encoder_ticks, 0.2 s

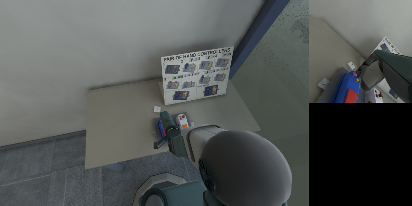R joints -88 36 134 -47 0, 62 508 72, 1 35 -94, 3 93 35, 0, tips 21 44 80, 17 48 125, 6 44 74. Torso joints 580. Base. Head 77 60. Camera -46 233 765, 11 49 -87, 98 -22 0
1047,2454,3567,1516,2047,0,21,44,80,17,48,125,6,44,74,580,0,0,2048,2927,2733

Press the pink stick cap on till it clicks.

1047,2486,3554,1517,2045,0,21,44,80,17,47,125,6,44,74,578,0,0,2048,2927,2733
